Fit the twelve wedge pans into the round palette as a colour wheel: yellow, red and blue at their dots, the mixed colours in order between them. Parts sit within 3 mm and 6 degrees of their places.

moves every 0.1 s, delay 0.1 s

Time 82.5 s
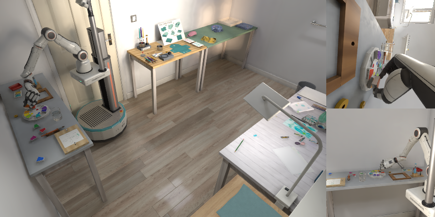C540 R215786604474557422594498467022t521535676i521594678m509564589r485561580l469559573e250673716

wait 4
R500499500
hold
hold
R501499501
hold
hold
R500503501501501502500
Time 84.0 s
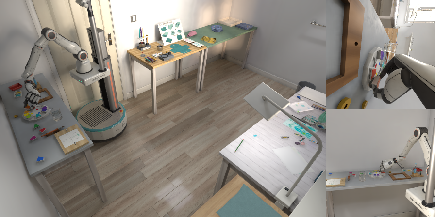C540 R215788604470558424594504466022t521535676i521594678m509564589r485561580l469559573e251672715

R501506501501501503500
R502503501
R503502500
R503500500499500498500
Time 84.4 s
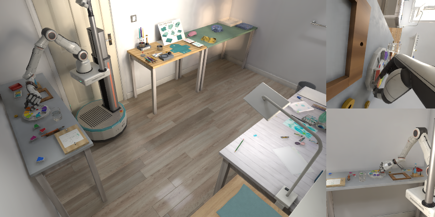C540 R215792604467558425593509466022t521535676i521594678m509564589r485561580l469559573e252673714

R503500500498500495500
R500502501498500493500
R498503502497499493500
R498502502
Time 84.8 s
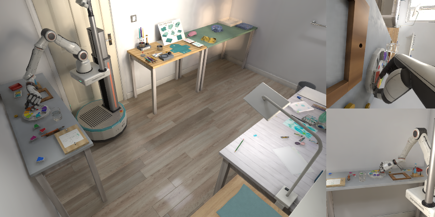C540 R216792604470558424594503465023t521535676i521594678m509564589r485561580l469559573e250674714

hold
hold
hold
R500500501t500506499i501494499
Rt501500500i500499500
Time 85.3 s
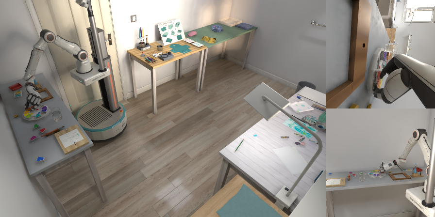C540 R216793604473558423594499466023t521535676i521594678m509564589r485561580l469559573e248676713

Rt500499500i500501500
R501499501t500498500i500502500
Rt500498500i500502500
R500498501t500497500i500502500
R500494501t500492500i500509500m500499506r500497504l501498503
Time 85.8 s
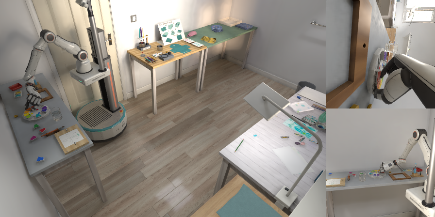C540 R216794604473558423594499466026t521532677i521596678m509564589r485561580l469559573e248676713

R500490501t500488500i500514500m500498510r501496505l501497505
R500485502t500488500i500515500m500498510r500498508l501497508
R499481503500499499500t500493500m499500508r500499505
R493476507501494499500m499500506r500500503l500500504
